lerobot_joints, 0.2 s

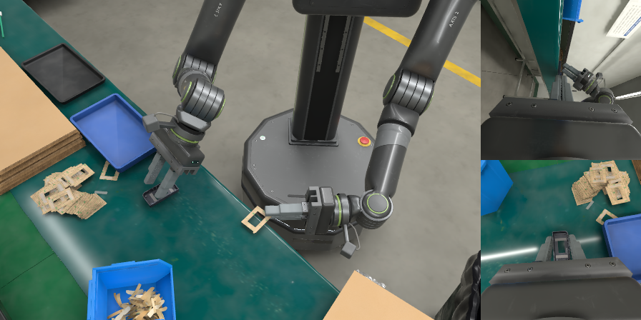R joints 16 24 111 -6 -104 50, 527 -416 36, 39 -47 -80, -77 -64 0, 33. L joints 35 -16 45 84 -67 -12, 563 -182 7, 8 -100 0, 0 0 100, 0. Torso joints 606. Camera 1075 -225 814, -62 -2 -78, -5 100 1
{"right_j1.pos": 16.2, "right_j2.pos": 23.6, "right_j3.pos": 111.1, "right_j4.pos": -5.8, "right_j5.pos": -103.8, "right_j6.pos": 50.1, "right_grip.pos": 30, "left_j1.pos": 34.6, "left_j2.pos": -15.9, "left_j3.pos": 44.6, "left_j4.pos": 84.2, "left_j5.pos": -66.6, "left_j6.pos": -12.3, "left_grip.pos": 0, "t1.pos": 606.5}

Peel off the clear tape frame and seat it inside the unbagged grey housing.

{"right_j1.pos": 16.6, "right_j2.pos": 24.1, "right_j3.pos": 111.1, "right_j4.pos": -4.4, "right_j5.pos": -104.9, "right_j6.pos": 50.5, "right_grip.pos": 30, "left_j1.pos": 34.6, "left_j2.pos": -15.9, "left_j3.pos": 44.6, "left_j4.pos": 84.2, "left_j5.pos": -66.6, "left_j6.pos": -12.3, "left_grip.pos": 4, "t1.pos": 606.5}
